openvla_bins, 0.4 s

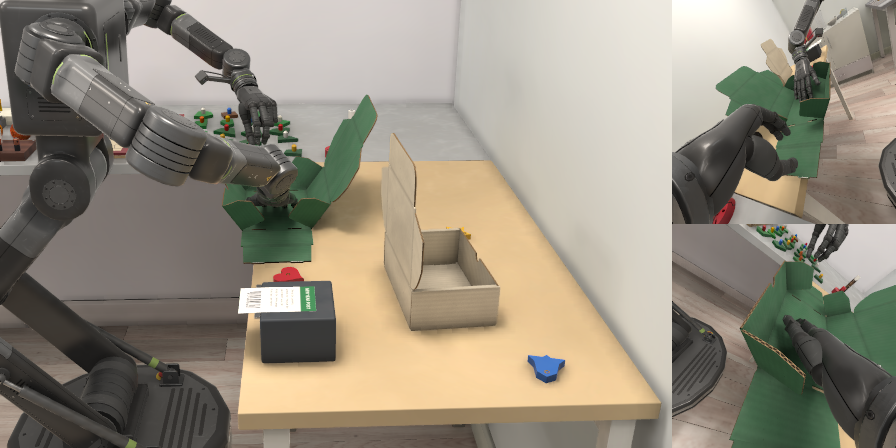R -147 22 1616, -10 88 46, 2 -46 89, 30, tips 56 104 75, 27 143 97, 4 154 101, -17 146 97, -40 123 85. L -192 -202 1881, 12 99 4, -48 2 88, 37, tips 15 -21 125, 23 -73 126, 6 -73 125, -10 -40 66, -21 -39 60. Base. Camera 1455, 1 -92 -40

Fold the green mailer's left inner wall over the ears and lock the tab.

128 128 128 128 128 128 39 128 128 128 128 128 128 129 127 129 128 128 128 128 128 128 126 138 139 116 143 122 99 128 128 128 128 128 128 128 128 128 128 128 128 128 128 128 128 128 128
